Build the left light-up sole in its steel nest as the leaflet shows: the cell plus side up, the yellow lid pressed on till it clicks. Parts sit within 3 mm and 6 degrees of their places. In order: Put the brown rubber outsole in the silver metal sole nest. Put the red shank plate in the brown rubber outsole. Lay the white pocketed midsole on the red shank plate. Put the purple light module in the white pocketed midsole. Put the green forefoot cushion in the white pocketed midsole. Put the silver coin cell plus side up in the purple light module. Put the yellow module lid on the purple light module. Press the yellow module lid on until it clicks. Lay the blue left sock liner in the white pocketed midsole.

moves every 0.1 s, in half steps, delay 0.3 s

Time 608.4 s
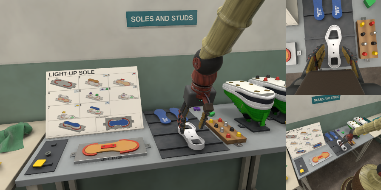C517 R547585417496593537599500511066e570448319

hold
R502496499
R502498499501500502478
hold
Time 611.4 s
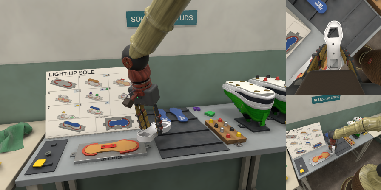C517 R506581411518596522579500438049e548455330

R395506484505560494500
R401508482507556492500
R426512486506542495500
R454518490505526496500
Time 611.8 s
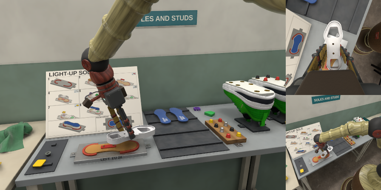C517 R483582408529595513546499411049e530463338

R484512495503512500500
R497504500
hold
hold
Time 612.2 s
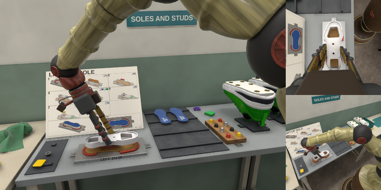C517 R467585405537593507517500401049e516474343

R502498499
R502500499
R503506498
R504512499
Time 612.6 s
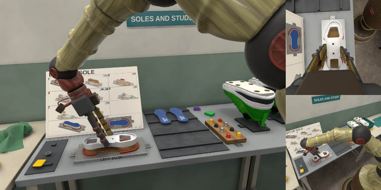C517 R466586405536593507515501401049e516475343

R504516499
R503512500
hold
hold
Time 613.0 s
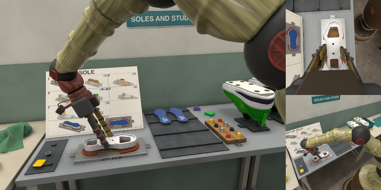C517 R466588405537593507516501401049e515475344

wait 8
R502496499500500500513
hold
hold
hold
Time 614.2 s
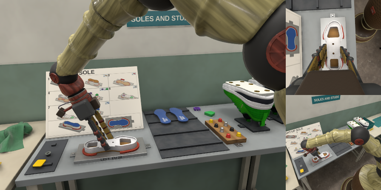C517 R466590405537593507516501401049e514476344

R504496499
hold
R504494499
R503476500
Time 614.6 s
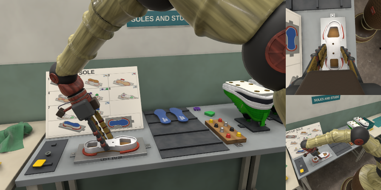C517 R466590405537593507516501401058e514476344

R505456504501498504486
R522446519506490511500
R541456534512482516500
R556470548516476521500
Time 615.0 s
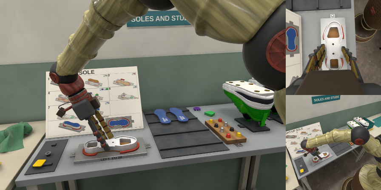C517 R466589405537593507516501401063e515476344

R560482552519474521500
R562490556519472521500
R564492557520470520500
R569492561521470517500
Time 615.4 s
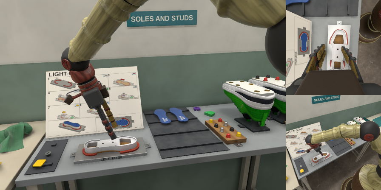C517 R473580411526595517525510404058e526466339

R571492564521470514500
R576492567520468513500
R582494571517466509500
R586494573518466507500
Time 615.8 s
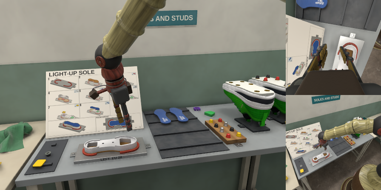C517 R486579423508594533542527413049e541459335

R585496576515468503500
R586498573513470500500
R584498574512472499500
R584498571509472496500
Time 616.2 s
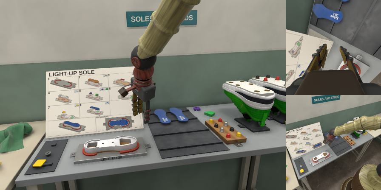C517 R502578437492589545558540429049e552456334

R584498571506470491500
R586502570502470489500
R587504572499470488500
R587504572496470485500
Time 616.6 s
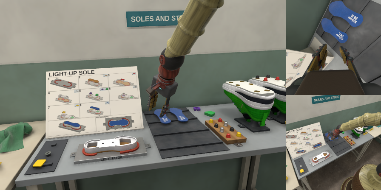C517 R519579452483586549571545446049e560456341

R586506570492470483500
R585506569488470481500
R585508569485472481500
R581508567484472479500
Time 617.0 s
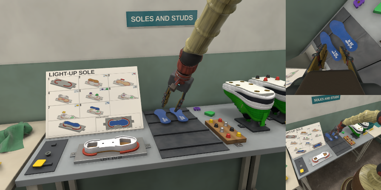C517 R536580467480588544584538462049e566461351

R576508560481474479500
R571508557479476479500
R566508553477476480500
R560508550477478480500
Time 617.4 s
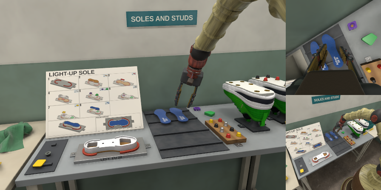C517 R553582481483594530595524478049e571469367

R557508545477478483500
R547506535482484486500
R534504525487488490500
R516498511492494493500
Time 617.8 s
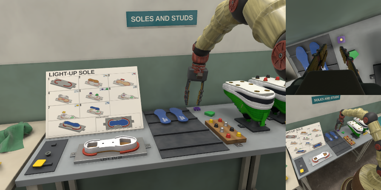C517 R567584492493599512599508492049e574484384

R506496501
hold
hold
hold
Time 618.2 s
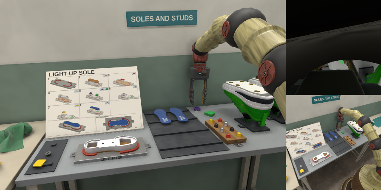C517 R575585498500600500600500501049e575498394

hold
hold
R496496498
R495496496
hold
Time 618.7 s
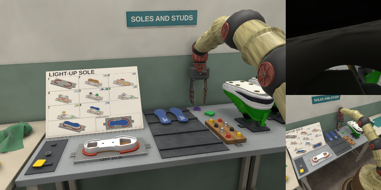C517 R575585498500600500600500501049e575499395

hold
hold
R500514500
R498534501501500502500
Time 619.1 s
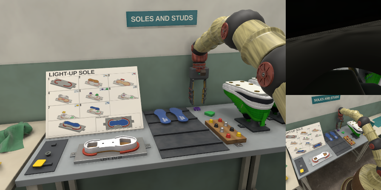C517 R574585498500600500600500501049e575499395

R498544501
R499532498
R499512496
hold
hold
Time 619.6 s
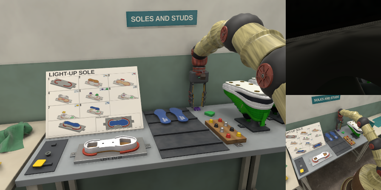C517 R574592499499600500600501501049e575501396

R500498497500500500482
hold
hold
hold
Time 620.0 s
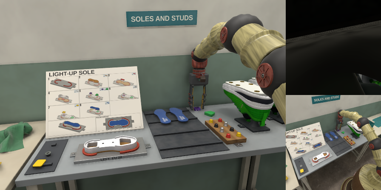C517 R574594499499600500600501501049e575501396

hold
hold
hold
hold
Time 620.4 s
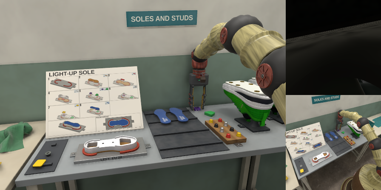C517 R575594499499600500600501501044e575502396

hold
R498496497500500500496
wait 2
R500496497
hold
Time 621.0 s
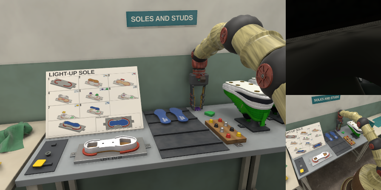C517 R574594499499600500600501501034e575502396

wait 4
R501496494
hold
hold
hold
R498470497
